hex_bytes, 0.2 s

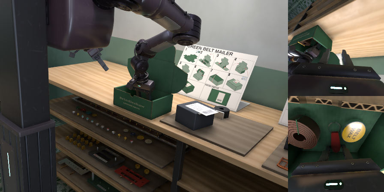R 38 463 1244, 18 94 29, -86 1 51, 40. L -168 322 1307, 58 79 20, -33 1 94, 40. Base. Camera 1282, 3 33 94, 100 -8 0

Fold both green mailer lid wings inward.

8037EF80A800800800A24800800800800800800A2E800800800
